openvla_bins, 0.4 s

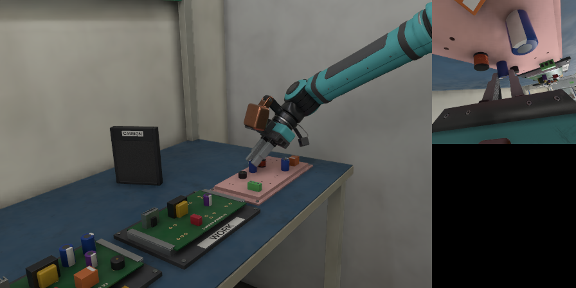R 104 44 1049, -63 77 -6, 38 24 -89, 22. Camera 391, -4 -96 -28

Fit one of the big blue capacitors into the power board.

126 117 124 129 131 129 34
